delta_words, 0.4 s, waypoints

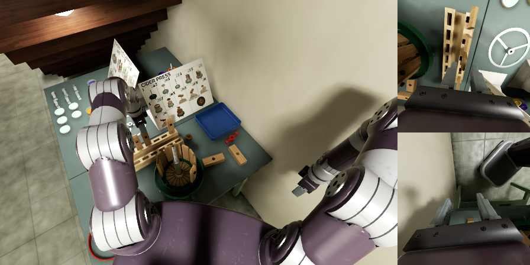R 410 755 252, 0 100 0, -76 0 -65, 60. L -284 776 557, 0 100 -1, -55 1 84, 34. Base. Camera 971, 0 83 57, 100 0 0

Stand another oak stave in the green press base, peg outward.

R right 0 L down 37 away 1 tipaway 1 B500500500
